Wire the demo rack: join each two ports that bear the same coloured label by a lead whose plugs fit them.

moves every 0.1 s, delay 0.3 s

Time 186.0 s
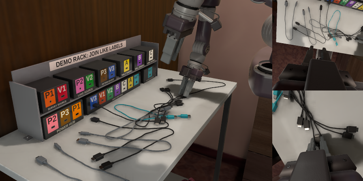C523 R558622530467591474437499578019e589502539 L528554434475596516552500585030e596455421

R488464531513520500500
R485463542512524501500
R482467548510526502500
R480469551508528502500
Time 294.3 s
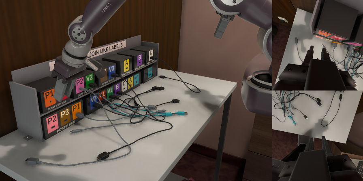C523 R591554533471596505518500598029e631452484 L445583431462591518540499592029e521488409

L480538471500494501500
L488548481499495501500
L495548490499495501500
L499541495500494501500
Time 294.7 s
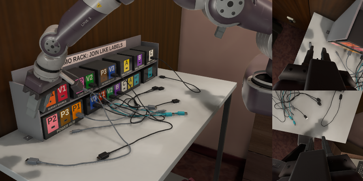C523 R591554533471596505518500598029e631452484 L432589412461591514532499595029e513500399

L500530498500495501500
L500520499500497501500
L501510500500498501500
L501503500
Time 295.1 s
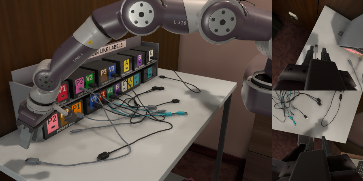C523 R591554533471596505518500598029e631452484 L428609406460591511524499597029e508517397

hold
hold
L501499500
hold
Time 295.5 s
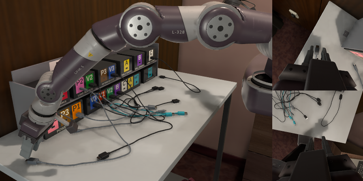C523 R591554533472596505518500598029e631452484 L428615406459591509521499598029e508522397

hold
hold
L502498501
hold
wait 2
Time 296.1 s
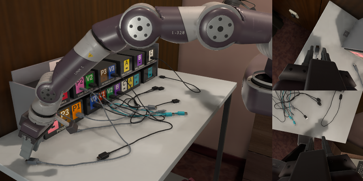C523 R591554533472596505518500598029e631452484 L428616406459591509521500598029e508523397

L506505500500497500500
L509511499499495500500
L507512499
L504512500
L502510500
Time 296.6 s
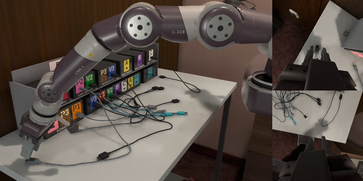C523 R591554533472596505518500598029e631452484 L429617406459591509519499598029e508522398

L500506500
L500502499
hold
L502500500
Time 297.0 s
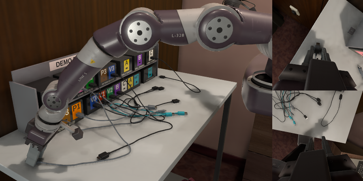C523 R591554533472596505518500598029e631452484 L430622406458591507517500599029e508526398

hold
L501500500500500500471
hold
hold
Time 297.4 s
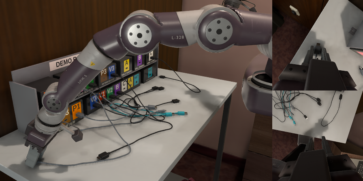C523 R591554533471596505518500598029e631452484 L430623406458591507517500599029e508527398

hold
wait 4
L501492500
L502482501
L504466503500502500500
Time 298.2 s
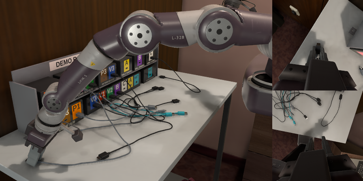C523 R591554533471596505518500598029e631452484 L430623406458591507517500599016e508527398

L507454506500505500500
L513453513500508500500
L519460520500509499500
L526478528500509499500
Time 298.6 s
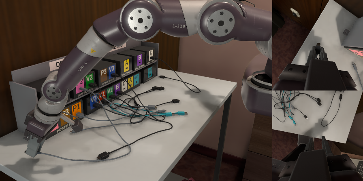C523 R591554533472596505518500598029e631452484 L430615406458590507518500598016e509519399

L532498536501510499500
L528512540501510500500
Re500501500 L520520540500510500500e499507522
L508525535500510500500
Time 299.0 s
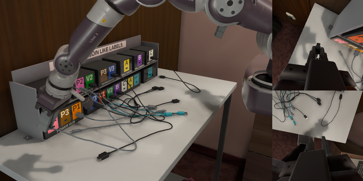C523 R591554533472596505518500598029e631452484 L440600417460591513532500595016e513501402

L497527529500509500500
L492521521501508500500
L493513513501506500500
L496505506501504501500
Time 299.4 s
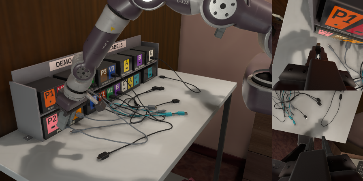C523 R591554533471596505518500598029e631452484 L446610433462591519546500589016e514504411

L498501502
hold
hold
hold
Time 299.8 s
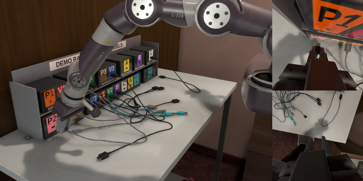C523 R591554533472596505518500598029e631452484 L443615438464591523553500585016e512513413

L501499500
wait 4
L496498500
L492497501
L492498501
